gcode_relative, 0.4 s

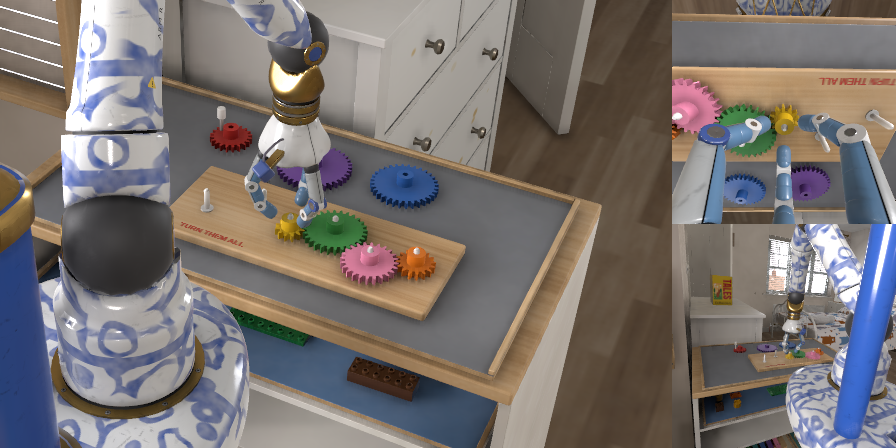R 461 0 68, 1 1 -100, 49 87 1, 37, tips 0 -26 146, 24 13 146, -23 13 146. Base. Camera -632 -518 963, 74 30 -61, 42 -91 5

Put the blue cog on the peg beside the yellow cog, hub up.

G91 G1 X57.4 Y-26.0 Z30.2 A-0.3 B0.2 C-1.5 S39.8
